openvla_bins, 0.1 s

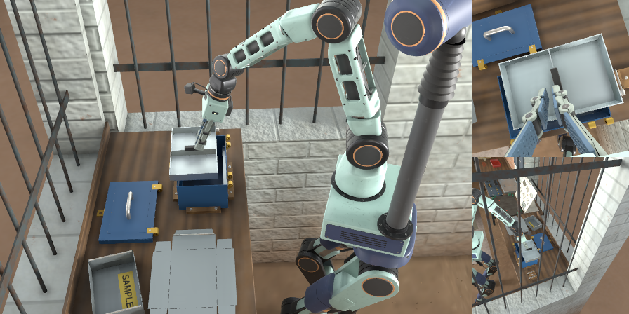R -107 -45 1574, -31 71 62, -5 -67 74, 10. Base. Camera 1186, -1 -74 -67

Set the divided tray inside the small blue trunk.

125 127 130 128 128 126 52 128 128 128
